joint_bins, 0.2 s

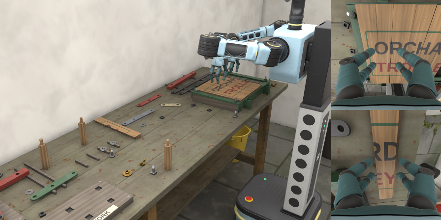R joints 82 53 -95 92 -98 81 -48, 506 -284 855, 0 -7 -100, -3 -100 7, 54, tips 19 -35 131, 19 35 131, -19 36 131, -19 -35 131. L joints 103 43 -103 120 -84 82 -14, 389 114 946, 0 0 -100, 0 -100 0, 46, tips 19 32 131, 19 -31 131, -19 -31 131, -19 32 131. Torso joints 677. Base. Camera -458 1694 1593, 55 -72 -42, -80 -60 -1

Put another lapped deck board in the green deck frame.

124 126 127 126 126 124 128 123 128 128 128 128 128 128 128 128 128 128 128 128 128 128 128 128 128 128 128 106 128 128 128 128 128 128 128 128 128 128 128 128 128 128 128 128
